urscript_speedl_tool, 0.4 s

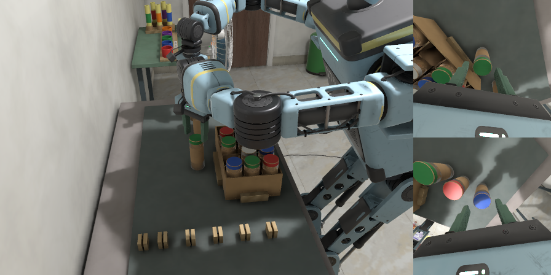R -68 594 1175, -1 100 0, -77 -1 64, 58. L -52 609 879, 0 100 0, -77 -1 64, 58. Base. Camera 752, -2 58 81, 100 3 0

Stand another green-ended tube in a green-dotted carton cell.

speedl(in_tool([0.000, 0.000, 0.000, 0.00, 0.00, 0.00]), a=5) # right
rq_move(121) # right
speedl(in_tool([0.001, 0.000, 0.073, 0.00, 0.00, 0.00]), a=5) # left
rq_move(121) # left
set_base([0.000, 0.000, 0.000])
